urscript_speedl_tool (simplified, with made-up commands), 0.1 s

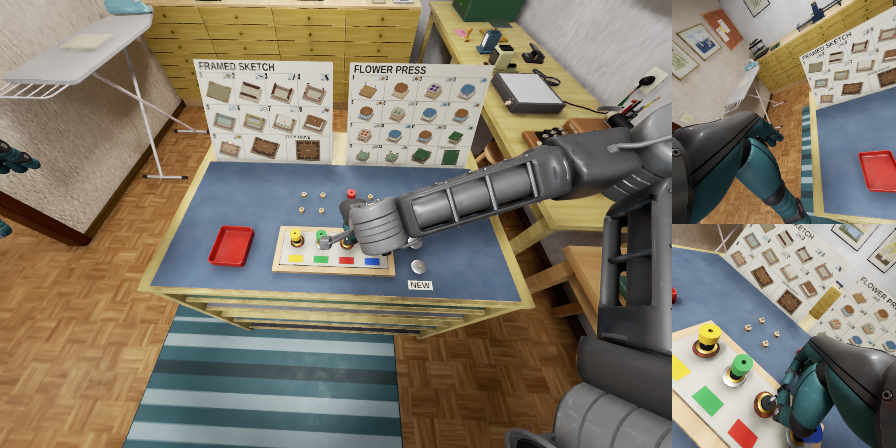R 32 484 279, 0 100 0, -16 0 99, 1, tips 18 34 106, 19 56 108, 6 43 66, -10 41 58. L -412 219 185, 0 100 0, 41 0 -91, 96, tips 15 12 123, 21 -106 124, 4 -106 125, -13 -107 122. Base. Head -24 58. Camera 1431, 0 85 53, 100 0 0

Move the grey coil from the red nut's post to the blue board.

right: speedl(in_tool([-0.031, 0.128, 0.017, 0.00, 0.00, 0.00]), a=5)
right: rq_move(255)
right: set_thumb([0.000, 0.000, 0.000])
right: set_index([0.000, 0.000, 0.000])
right: set_middle([0.000, 0.010, -0.005])
right: set_ring([0.000, 0.000, 0.000])
left: speedl(in_tool([0.000, 0.000, 0.000, 0.00, 0.00, 0.00]), a=5)
left: rq_move(0)
left: set_thumb([0.000, 0.000, 0.000])
left: set_index([0.000, 0.000, 0.000])
left: set_middle([0.000, 0.000, 0.000])
left: set_ring([0.000, 0.000, 0.000])
set_base([0.000, 0.000, 0.00])
set_head([0.00, 0.00])
